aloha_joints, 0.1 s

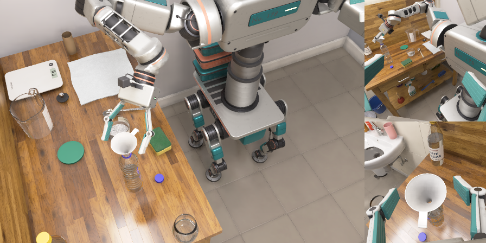R joints 53 119 -35 129 -140 84 52, 441 -679 1138, 56 -58 -59, -72 -69 -1, 106. L joints 86 21 -23 94 -85 114 -80, 400 71 1340, -45 -84 -31, -78 54 -32, 144. Torso joints 241. Camera 1026 -745 2018, -54 23 -81, 40 92 -1
[1.494, 0.375, -0.403, 1.642, -1.480, 1.991, -1.397, 1.00, 0.917, 2.078, -0.609, 2.259, -2.450, 1.461, 0.907, 0.74, 0.241]

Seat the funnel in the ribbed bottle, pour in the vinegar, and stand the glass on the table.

[1.493, 0.375, -0.403, 1.643, -1.480, 1.991, -1.397, 1.00, 0.919, 2.112, -0.533, 2.284, -2.394, 1.512, 0.875, 0.74, 0.241]
